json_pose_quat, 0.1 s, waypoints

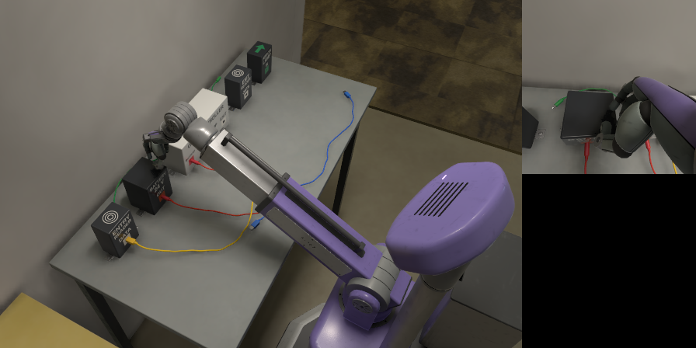R 749 16 161, 0 34 -94, 90 -41 -15, 8, tips 18 29 104, 18 67 105, 6 36 87, -8 32 78, -18 32 70. Base. Camera 38 642 1156, 32 -57 -76, -87 -49 0
{"arm": {"position": [0.749, 0.016, 0.161], "rotation": [0.145, -0.835, -0.523, -0.091], "gripper": 0.008, "thumb": [0.018, 0.029, 0.104], "index": [0.018, 0.067, 0.105], "middle": [0.006, 0.036, 0.087], "ring": [-0.008, 0.032, 0.078], "little": [-0.018, 0.032, 0.070]}, "base": [0.000, 0.000, 0.000]}

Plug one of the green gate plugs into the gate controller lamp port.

{"arm": {"position": [0.792, 0.087, 0.157], "rotation": [0.156, -0.718, -0.677, -0.047], "thumb": [0.018, 0.028, 0.104], "index": [0.017, 0.068, 0.105], "ring": [-0.008, 0.031, 0.077], "little": [-0.018, 0.033, 0.070]}}
